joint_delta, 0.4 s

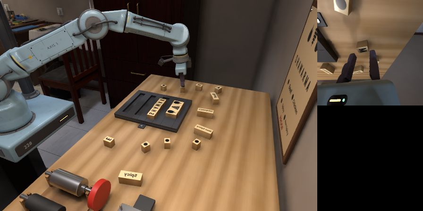R joints -43 61 -11 47 -14 77 -1, 628 438 51, 13 3 -99, -25 97 0, 34. Torso joints 448. Base. Camera 843 -388 449, -32 78 -54, 93 37 -1

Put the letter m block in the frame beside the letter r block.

R499501500503500496502500 B500500500
